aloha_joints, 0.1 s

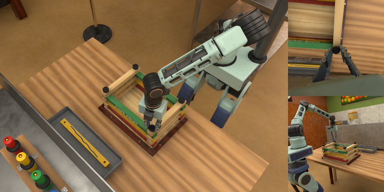R joints -40 44 -56 101 43 59 129, 529 0 181, 0 0 -100, -32 95 0, 30. Torso joints 401. Base. Camera 940 346 1154, -42 -40 -81, -68 73 -1
[-0.693, 0.776, -0.982, 1.757, 0.749, 1.032, 2.247, 0.22, 0.401, 0.000, 0.000, 0.000]

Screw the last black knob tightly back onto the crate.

[-0.694, 0.776, -0.982, 1.757, 0.749, 1.032, 2.247, 0.30, 0.401, 0.000, 0.000, 0.000]
